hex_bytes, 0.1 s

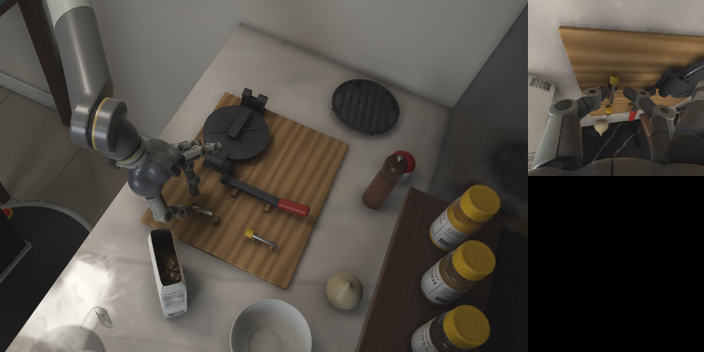R -48 905 489, 51 86 -1, 32 -18 93, 23, tips 0 -24 176, 30 125 157, 0 23 178, -30 125 157. Camera 962, 11 85 52, 99 -12 0

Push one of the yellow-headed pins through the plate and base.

800800800800800800D85800800800800800800800800800800800800
